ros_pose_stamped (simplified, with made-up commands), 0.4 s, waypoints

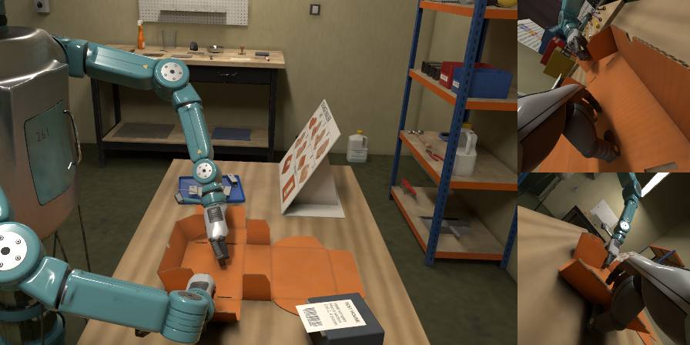R 495 -203 22, 13 43 -89, 2 90 44, 27, tips 16 18 106, 16 76 108, 6 44 74. L 504 23 -1, 18 1 -98, -24 97 -4, 26, tips 16 -18 106, 16 -75 108, 6 -43 74. Base. Camera 596 -995 657, 0 93 -38, 100 2 4
right_pose: {position: {x: 0.4948, y: -0.2029, z: 0.0220}, orientation: {x: 0.026, y: 0.973, z: 0.222, w: 0.059}}
right_gripper: {position: 0.0267}
right_thumb: {thumb_x: 0.0160, thumb_y: 0.0181, thumb_z: 0.1063}
right_index: {index_x: 0.0162, index_y: 0.0757, index_z: 0.1080}
right_middle: {middle_x: 0.0062, middle_y: 0.0439, middle_z: 0.0745}
left_pose: {position: {x: 0.5040, y: 0.0232, z: -0.0005}, orientation: {x: -0.123, y: 0.988, z: -0.007, w: 0.088}}
left_gripper: {position: 0.0261}
left_thumb: {thumb_x: 0.0163, thumb_y: -0.0182, thumb_z: 0.1063}
left_index: {index_x: 0.0163, index_y: -0.0752, index_z: 0.1077}
left_middle: {middle_x: 0.0061, middle_y: -0.0434, middle_z: 0.0742}
base: {forward: 0.0000, left: 0.0000, turn_left: 0.000}

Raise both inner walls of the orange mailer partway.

right_pose: {position: {x: 0.4976, y: -0.1819, z: 0.0499}, orientation: {x: 0.027, y: 0.982, z: 0.179, w: 0.060}}
right_gripper: {position: 0.0262}
right_thumb: {thumb_x: 0.0159, thumb_y: 0.0184, thumb_z: 0.1062}
right_index: {index_x: 0.0161, index_y: 0.0757, index_z: 0.1082}
right_middle: {middle_x: 0.0062, middle_y: 0.0440, middle_z: 0.0745}
left_pose: {position: {x: 0.5033, y: 0.0242, z: -0.0118}, orientation: {x: -0.120, y: 0.989, z: -0.014, w: 0.088}}
left_gripper: {position: 0.0292}
left_thumb: {thumb_x: 0.0143, thumb_y: -0.0162, thumb_z: 0.1094}
left_index: {index_x: 0.0160, index_y: -0.0758, index_z: 0.1078}
left_middle: {middle_x: 0.0061, middle_y: -0.0435, middle_z: 0.0738}
base: {forward: 0.0000, left: 0.0002, turn_left: 0.000}
